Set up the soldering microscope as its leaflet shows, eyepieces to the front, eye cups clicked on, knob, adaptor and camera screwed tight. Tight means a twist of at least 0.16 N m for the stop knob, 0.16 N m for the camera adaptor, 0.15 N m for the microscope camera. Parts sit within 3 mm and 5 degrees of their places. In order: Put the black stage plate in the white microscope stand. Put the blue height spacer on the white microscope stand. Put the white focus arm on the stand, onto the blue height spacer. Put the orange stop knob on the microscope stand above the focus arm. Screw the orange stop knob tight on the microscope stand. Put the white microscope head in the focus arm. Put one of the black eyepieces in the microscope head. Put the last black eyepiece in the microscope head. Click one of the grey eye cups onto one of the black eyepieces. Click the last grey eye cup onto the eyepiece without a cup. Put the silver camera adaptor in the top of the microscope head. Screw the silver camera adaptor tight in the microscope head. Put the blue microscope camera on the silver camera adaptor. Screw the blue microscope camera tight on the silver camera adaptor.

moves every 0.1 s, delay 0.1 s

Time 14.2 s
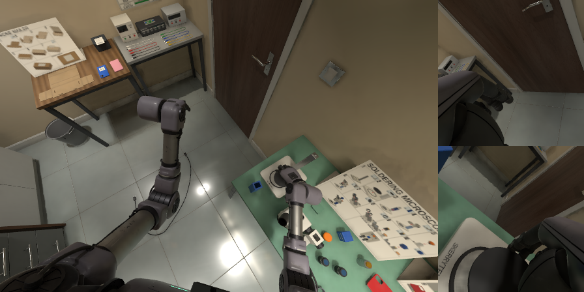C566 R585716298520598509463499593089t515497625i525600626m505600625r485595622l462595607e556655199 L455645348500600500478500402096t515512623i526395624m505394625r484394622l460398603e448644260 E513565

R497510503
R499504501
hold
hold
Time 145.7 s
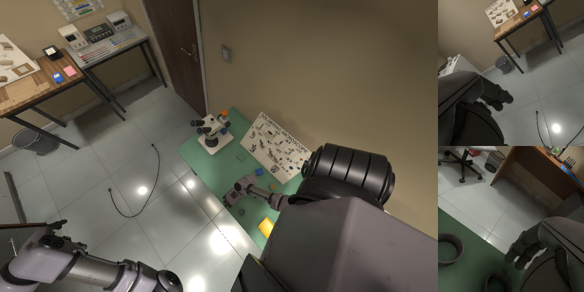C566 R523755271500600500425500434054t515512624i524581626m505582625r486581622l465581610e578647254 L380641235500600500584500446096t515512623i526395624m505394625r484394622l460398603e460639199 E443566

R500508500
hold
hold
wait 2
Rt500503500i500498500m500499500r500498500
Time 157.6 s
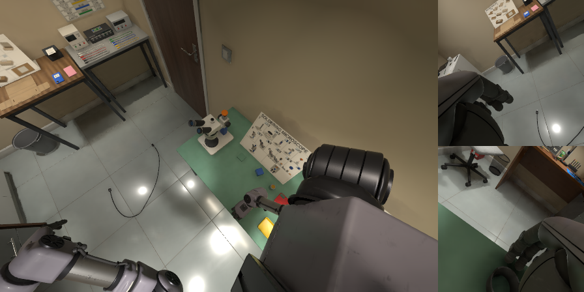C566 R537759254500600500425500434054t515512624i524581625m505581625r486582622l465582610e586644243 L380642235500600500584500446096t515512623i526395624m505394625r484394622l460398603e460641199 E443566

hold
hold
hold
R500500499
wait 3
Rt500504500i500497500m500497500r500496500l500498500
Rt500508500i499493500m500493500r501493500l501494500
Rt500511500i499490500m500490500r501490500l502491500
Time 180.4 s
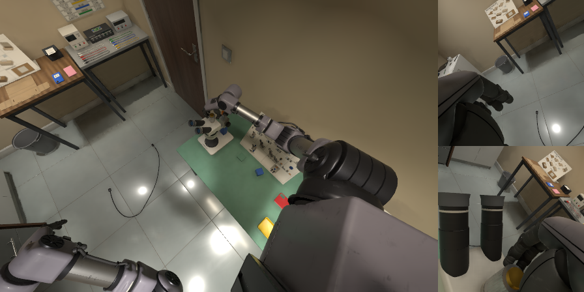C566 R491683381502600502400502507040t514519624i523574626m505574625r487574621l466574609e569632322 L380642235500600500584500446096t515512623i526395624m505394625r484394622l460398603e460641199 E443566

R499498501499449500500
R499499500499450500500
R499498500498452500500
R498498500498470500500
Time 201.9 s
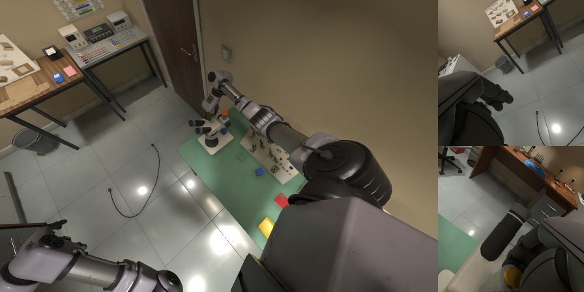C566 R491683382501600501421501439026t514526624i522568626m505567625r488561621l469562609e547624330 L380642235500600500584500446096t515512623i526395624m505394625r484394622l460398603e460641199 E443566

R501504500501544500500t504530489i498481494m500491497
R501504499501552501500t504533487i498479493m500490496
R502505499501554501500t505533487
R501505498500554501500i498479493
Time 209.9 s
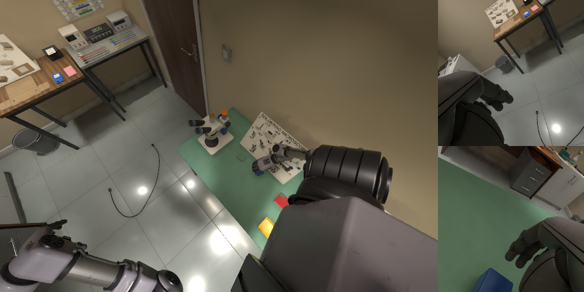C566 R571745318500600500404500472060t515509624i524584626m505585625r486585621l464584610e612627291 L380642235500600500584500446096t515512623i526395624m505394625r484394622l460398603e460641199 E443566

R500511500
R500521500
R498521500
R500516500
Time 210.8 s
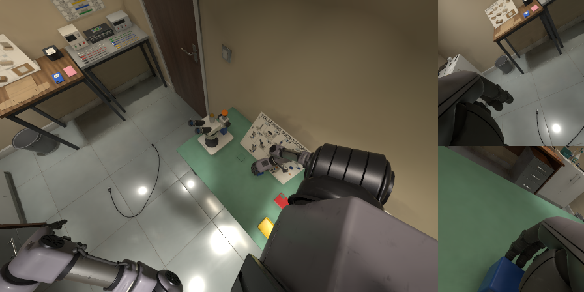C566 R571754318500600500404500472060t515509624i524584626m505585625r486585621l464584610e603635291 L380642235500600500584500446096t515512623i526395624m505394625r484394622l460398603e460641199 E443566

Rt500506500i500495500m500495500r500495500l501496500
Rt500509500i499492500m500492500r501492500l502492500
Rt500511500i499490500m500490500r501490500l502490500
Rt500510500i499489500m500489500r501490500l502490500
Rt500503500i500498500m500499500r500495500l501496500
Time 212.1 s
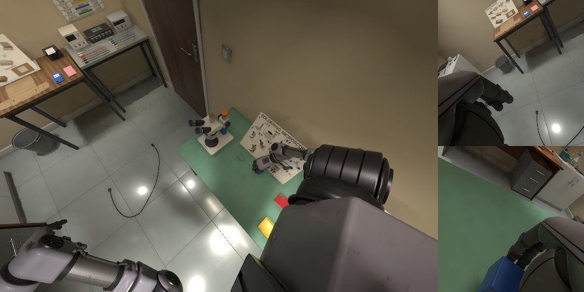C566 R567740321498600498405498469039t514521624i523575625m505575625r487570622l467571610e612624296 L380641235500600500584500446096t515512623i526395624m505394625r484394622l460398603e460639199 E443566

R472464524494494503500
R470465526495493502500
R469465527495492501500
R469465527496493500500
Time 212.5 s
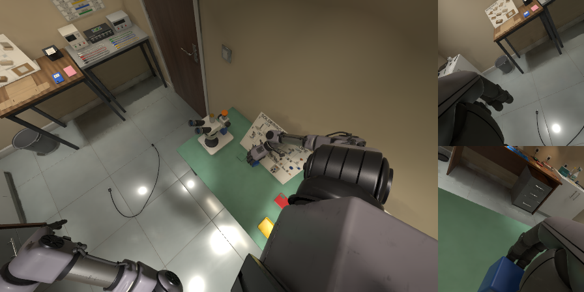C566 R555727331496599490409492460039t514521624i523575625m505575625r487570622l467570610e610620307 L380642235500600500584500446096t515512623i526395624m505394625r484394622l460398603e460641199 E443566

R469465526497493500500
R469466525497493499500
R469466525498494499500
R468465524499495499500
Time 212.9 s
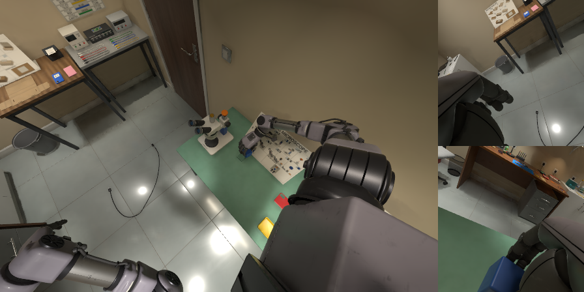C566 R542712342498599485413491451039t514521624i523575625m505575625r487570622l467570610e604618317 L380642235500600500584500446096t515512623i526395624m505394625r484394622l460398603e460641199 E443566

R468464524499495499500
R468464523500496499500
R469463522500496499500
R470463521500497499500
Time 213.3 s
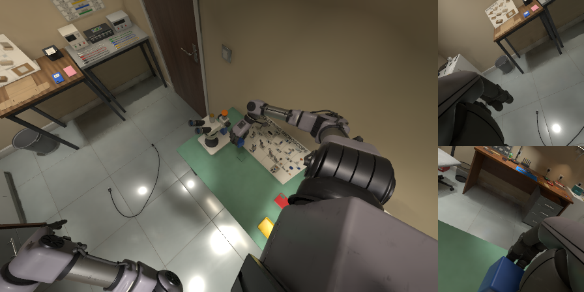C566 R528696352501599484417492445039t514521624i523575625m505575625r487570622l467570610e596617324 L380642235500600500584500446096t515512623i526395624m505394625r484394622l460398603e460641199 E443566

R470462522501498499500
R470463523502499499500
R471465524503499499500
R469467526505501500500
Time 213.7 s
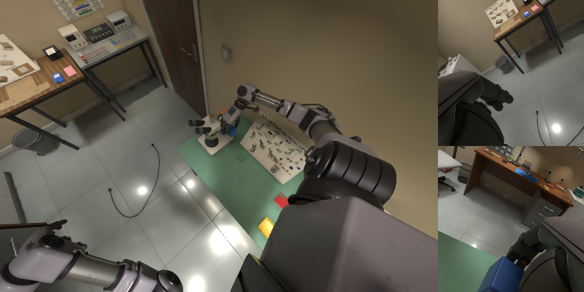C566 R515680362503599486418495443039t514521624i523575625m505575625r487570622l467570610e585618329 L380642235500600500584500446096t515512623i526395624m505394625r484394622l460398603e460641199 E443566

R467470527506503501500
R467476527506504501500
R466479527506504501500
R469485523506504501500
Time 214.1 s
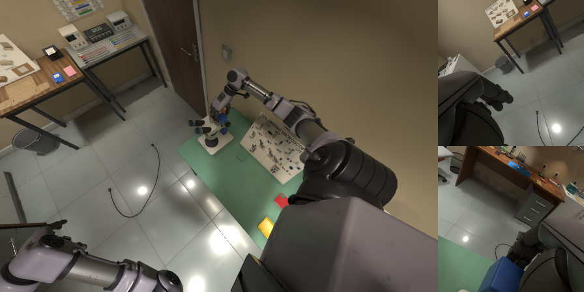C566 R500666374502600494416498446039t515521624i523575625m505575625r487570622l467570610e569619333 L380641235500600500584500446096t515512623i526395624m505394625r484394622l460398603e460639199 E443566

R474491518505504501500
R482503511504503501500
R490513506
R496511502t503515497
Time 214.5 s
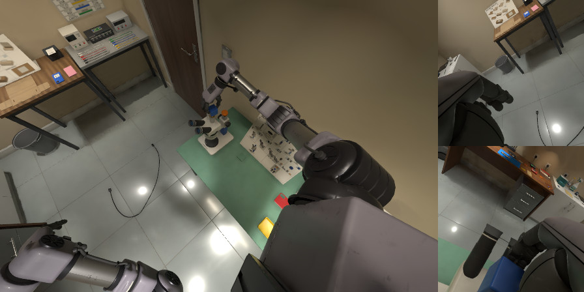C566 R491666381500600500413500450039t515521624i523575625m505575625r487570622l467570610e559623332 L380642235500600500584500446096t515512623i526395624m505394625r484394622l460398603e460641199 E443566

hold
hold
hold
R500504500
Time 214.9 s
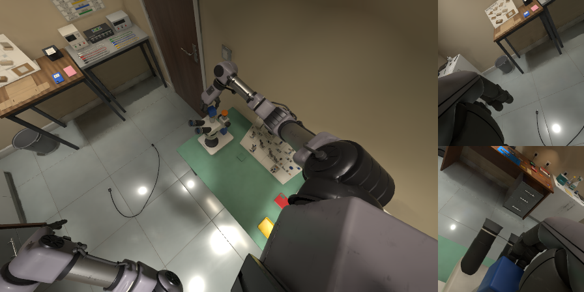C566 R491668381500600501413501450039t516521624i523575625m505575625r487570622l467570610e558623332 L380642235500600500584500446096t515512623i526395624m505394625r484394622l460398603e460641199 E443566

R501507501500500501500
R500507500
R500506500
R500504500
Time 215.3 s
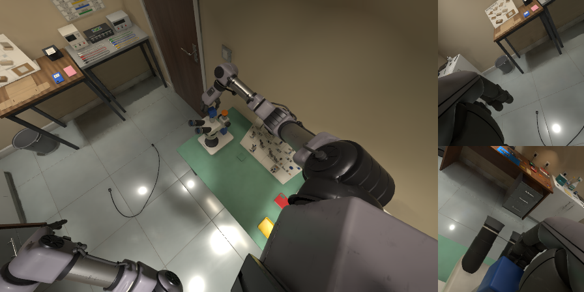C566 R491671381499600501413500450039t516521624i523575625m505575625r487570622l467570610e558624331 L380642235500600500584500446096t515512623i526395624m505394625r484394622l460398603e460641199 E443566

hold
hold
R501501500500511500500t501519496i499489498m500493498
R501501500500523500500t502526493i499485497m500491498
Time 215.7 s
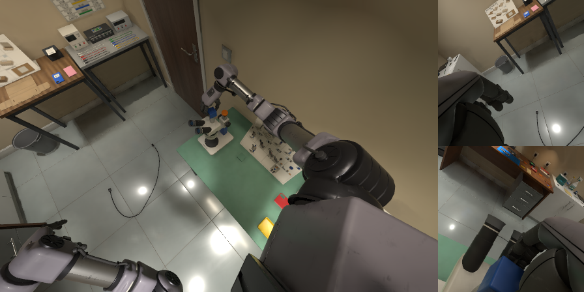C566 R491671382500600501410500456039t516521624i523575625m505575625r487570622l467570610e560624331 L380642235500600500584500446096t515512623i526395624m505394625r484394622l460398603e460641199 E443566

R501501500501534500500t502527493i499484497
R500502500501543500500t503527492i499483496m500489497r500499500l500499500
R501502499501547501500t503526493i499483497
R500501499501547501500t503524493i499484497m500490497l500499500
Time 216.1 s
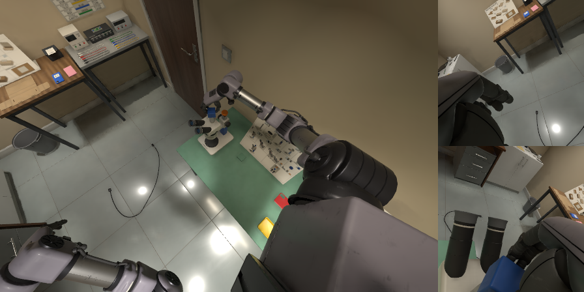C566 R490669382501600502401500514038t515522624i523575625m505575625r487569622l467570610e574626325 L380641235500600500584500446096t515512623i526395624m505394625r484394622l460398603e460639199 E443566

R500501499501546501500
R500502499501546501500t502522494i499486497
R500501500501542501500t502520495i499487497m500491498
R500501500501534500500t502519496i499487498m500492498
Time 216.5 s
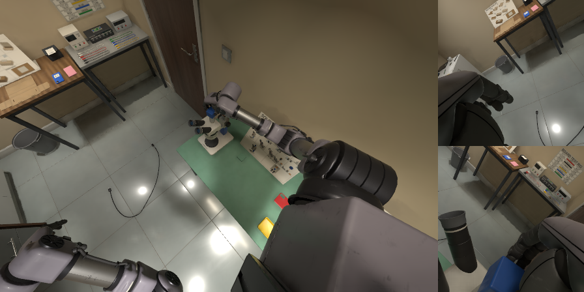C566 R491671381500600502431499572039t515521624i523575625m505575625r487569622l467569610e571638313 L380642235500600500584500446096t515512623i526395624m505394625r484394622l460398603e460641199 E443566

R500501500501520499500i499488498
hold
Rt503519496
R500501500500500500500i499489498
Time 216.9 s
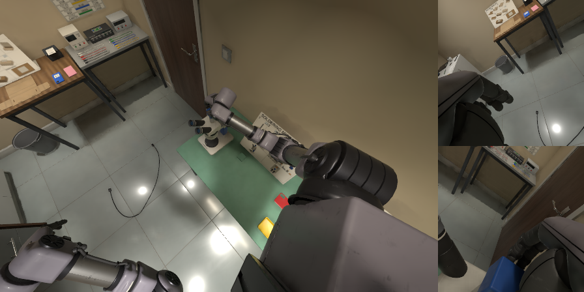C566 R491671381501600502444499583039t515521624i523574626m505575625r487569622l467569610e566641310 L380642235500600500584500446096t515512623i526395624m505394625r484394622l460398603e460641199 E443566

Rt503518496
R500499500
R500497501
R500497501
hold
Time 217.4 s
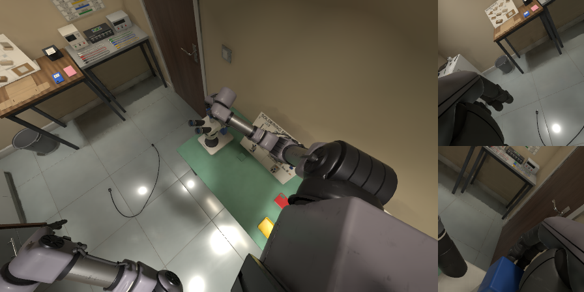C566 R491671381501600502444499583039t515521624i523575626m505575625r487569622l467569610e566641310 L380642235500600500584500446096t515512623i526395624m505394625r484394622l460398603e460641199 E443566

hold
Rt501510498i500494499m500496499
Rt499500500i500499500m500499500
Rt500499500i500501500m500501500r500501500l500501500
hold
Rt501500500i500501500m500501500r500502500l500502500
Ri500502500m500502500r500502500l500502500
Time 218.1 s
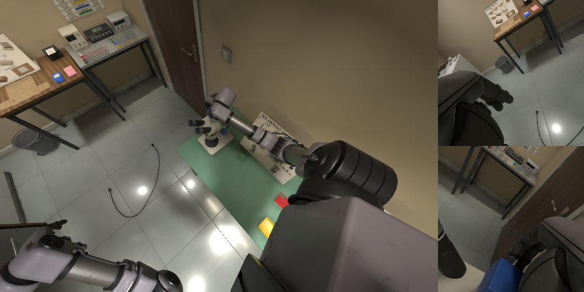C566 R491670381501600502444499583043t515518624i523576626m505576625r487570622l467570610e566641310 L380642235500600500584500446096t515512623i526395624m505394625r484394622l460398603e460641199 E443566

Rt500496500i500505500m500505500r500506500l499505500
Rt500491500i501507500m500508500r499512500l498511500
Rt500488500i501509500m500510500r499513500l498512500
Rt500490500i501508500m500509500r499513500l498510500
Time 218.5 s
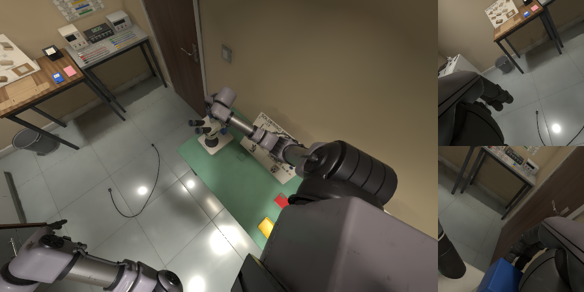C566 R491670381501600502444499583059t515510625i524583626m505584625r486581622l465581610e566641310 L380642235500600500584500446096t515512623i526395624m505394625r484394622l460398603e460641199 E443566

Rt500495500m500505500
Rm500501500
Rr500501500l500501500
Rl500502500
hold
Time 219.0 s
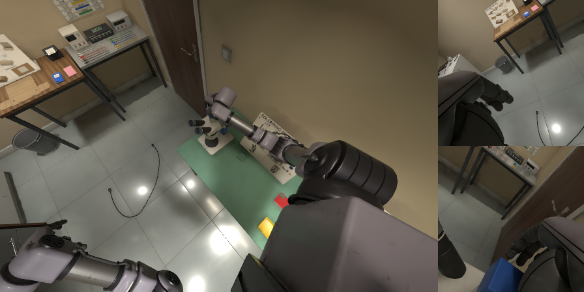C566 R491670381501600502444499583068t515505625i524588626m505589625r485589622l464587610e566641310 L380642235500600500584500446096t515512623i526395624m505394625r484394622l460398603e460641199 E443566

Rl500501500
hold
R498499502499500500500
R495496506498500501500
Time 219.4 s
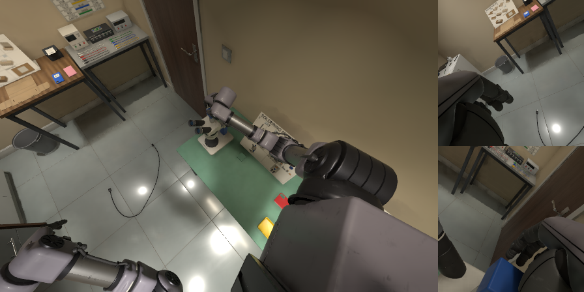C566 R490670382501600502444499583068t515505625i524588626m505589625r485589622l463588609e566640310 L380642235500600500584500446096t515512623i526395624m505394625r484394622l460398603e460641199 E443566

R488496505498499501500
R478498497499497501500
R471500496500496500500
R471500506500495500500
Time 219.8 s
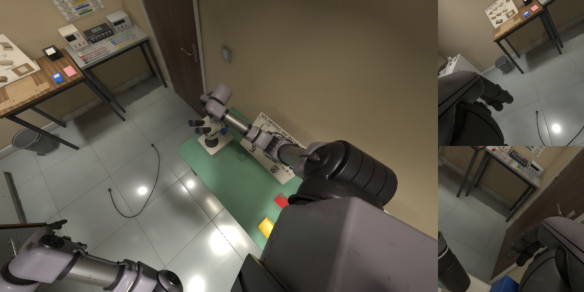C566 R482669382500600500441500581070t515504624i524588626m505589625r485589622l463588609e556641310 L380642235500600500584500446096t515512623i526395624m505394625r484394622l460398603e460641199 E443566

R477499519500495500500
R486499527500495500500
R498499529501495500500t499503500
R511499527501495500500
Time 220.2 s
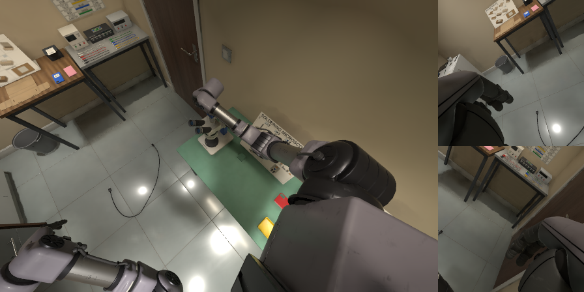C566 R475669392500600500435500576069t516505625i524588626m505589625r485589622l463588609e546637316 L380642235500600500584500446096t515512623i526395624m505394625r484394622l460398603e460641199 E443566

R521500520501495500500
R528501510500495500500
R530501498500495500500
R528501486500495500500
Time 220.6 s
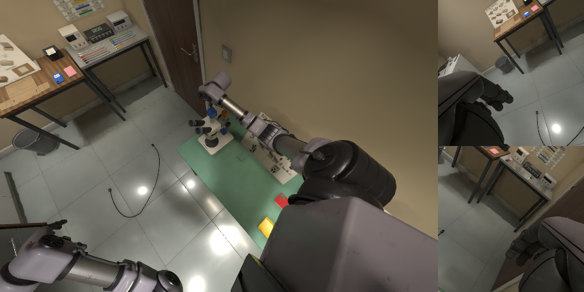C566 R486669397500600500430500571065t515508625i524588626m505589625r485589622l463588609e558634321 L380642236500600500584500446096t515512623i526395624m505394625r484394622l460398603e460641199 E443566

R520501475500495500500t499497500
R509501469499495501500
R496501468499494501500t500496500
R484500472500495500500
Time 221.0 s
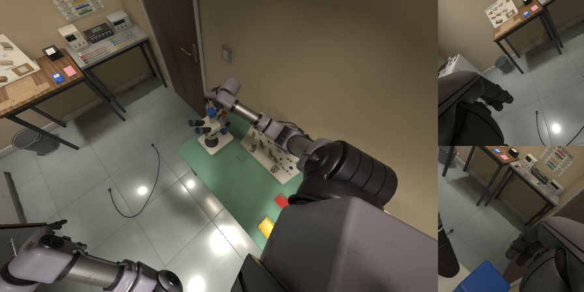C566 R490669385500600500424500565068t513506624i524588626m505589625r485589622l463588609e571635318 L380642235500600500584500446096t515512623i526395624m505394625r484394622l460398603e460641199 E443566

R474500480500495500500t502498500
R468500490499495500500
R470500503499495500500t503501500
R473499515500495500500
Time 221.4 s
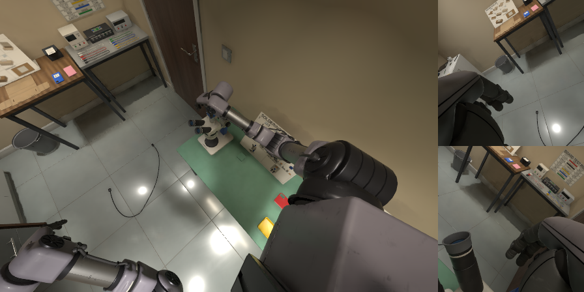C566 R478668380500600500419500559072t515502624i524588626m505589625r485589622l463588609e557637314 L380641235500600500584500446096t515512623i526395624m505394625r484394622l460398603e460639199 E443566

R482499523500495500500t501503500
R492499528500495500500t500504500
R505500529501495500500t499504500
R517500524501495500500
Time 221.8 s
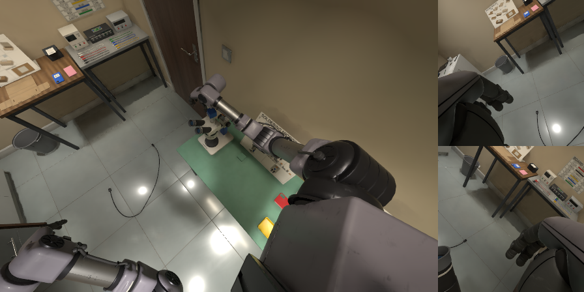C566 R474669391500600499415500553067t517506624i524588626m505589625r485589622l463588609e549634320 L380642235500600500584500446096t515512623i526395624m505394625r484394622l460398603e460641199 E443566

R526500514501495500500t497501500
R531501504500495500500
R530501491500495500500t498498500
R524501479500495500500t499496500
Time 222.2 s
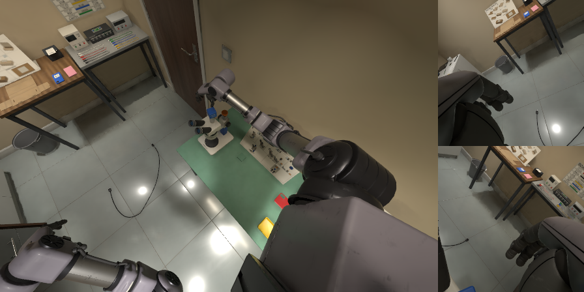C566 R486669393500600500411500546065t514509624i524588626m505589625r485589622l463588609e563631324 L380642236500600500584500446096t515512623i526395624m505394625r484394622l460398603e460641199 E443566

R514501471499495500500
R503501468499495500500t501496500
R490500470500495500500
R479500475500495500500
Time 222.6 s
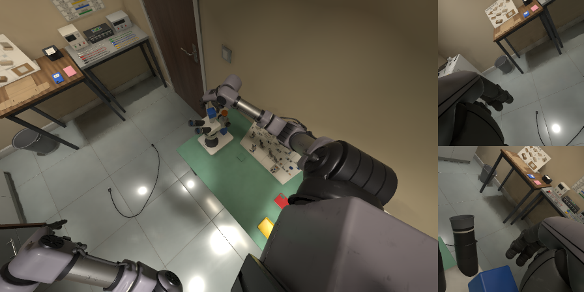C566 R488669380500600501408500539070t513504624i524588626m505589625r485589622l463588609e572632320 L380642235500600500584500446096t515512623i526395624m505394625r484394622l460398603e460641199 E443566

R472500485499495500500t502500500
R468500497499495500500
R471500509500495500500t502502500
R477499519500495500500t501504500
